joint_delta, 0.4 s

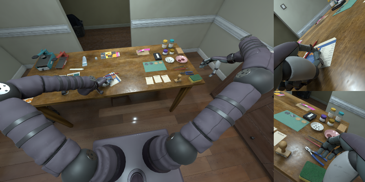R joints 53 35 16 52 17 71 -53, 527 -633 910, -4 31 -95, 99 15 0, 89, tips 15 -10 139, 21 94 141, 4 93 141, -13 95 136, -27 97 121. L joints 34 39 37 116 5 -12 -59, 627 158 746, 26 -17 -95, -81 51 -31, 0, tips 34 -88 106, 31 -121 139, 5 -31 68, -8 -30 61, -21 -30 57. Torso joints 417. Camera 44 -13 1451, 57 -9 -82, -16 -99 0

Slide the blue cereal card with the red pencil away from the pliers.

R500500500500500500500501t500500500i500499500m500500500r500500500l500500500 L500510489459488535503500t500500500i498507502m500500500r500500500l500500500
